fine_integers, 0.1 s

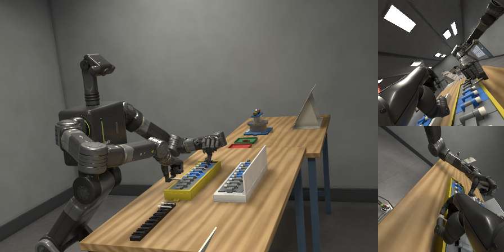R 360 -20 33, 0 12 -99, 4 99 12, 1, tips 18 34 106, 19 56 108, 7 44 67, -10 42 60, -22 41 54. L 478 100 103, 8 -82 -57, -6 57 -82, 22, tips 17 -22 107, 17 -73 108, 7 -44 74, -10 -40 66, -21 -39 59. Base. Camera 1112 -1604 580, -37 91 -18, 93 36 -11
36017,-1998,3254,-702,-31338,-1905,102,1846,3388,10646,1853,5610,10800,667,4370,6723,-1037,4155,5970,-2188,4077,5441,47753,10014,10267,-1329,27432,-14349,2170,1685,-2153,10656,1700,-7258,10795,650,-4388,7393,-974,-3998,6597,-2148,-3923,5936,0,0,0

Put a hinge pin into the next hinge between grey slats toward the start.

36990,-2006,3247,-814,-31334,-1892,0,1846,3606,10533,1910,5285,10615,665,4377,6745,-1047,4149,5966,-2149,4081,5455,47748,10015,10258,-1331,27441,-14331,2162,1666,-2163,10670,1699,-7270,10799,651,-4321,7331,-976,-4006,6549,-2088,-3950,5859,-7,10,1
